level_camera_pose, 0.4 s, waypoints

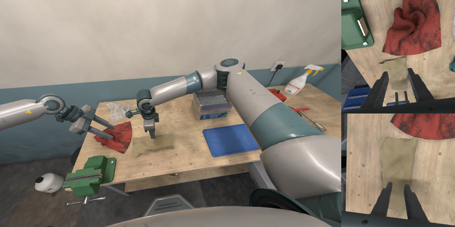R -101 571 351, 0 100 -1, -12 1 99, 31. L -316 518 329, 50 87 7, -15 0 99, 50. Base. Head -8 48. Camera 1577, 0 75 67, 100 0 0
R475643338500600499488501599031 L421630332550587507485500599050 B500500500 E500500

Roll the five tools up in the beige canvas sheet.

R475643338500600499488501599023
